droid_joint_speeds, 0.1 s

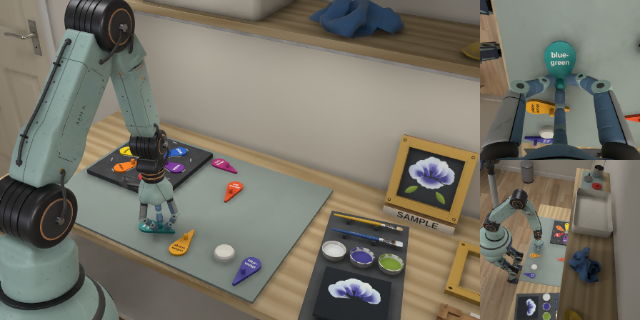R joints -4 27 132 -14 13 35, 339 11 34, 1 -4 -100, 95 -31 3, 22, tips 0 -18 147, 17 10 146, -16 10 147. Torso joints 282. Base. Camera -472 -698 912, 73 42 -54, 50 -86 1

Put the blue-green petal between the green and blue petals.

[0.01, 0.03, -0.01, -0.01, -0.02, 0.00, 0.92, 0.000, 0.000, 0.000, 0.000, 0.000, 0.000, 0.000, 0.000, 0.000, 0.000, 0.000, 0.000, 0.00]
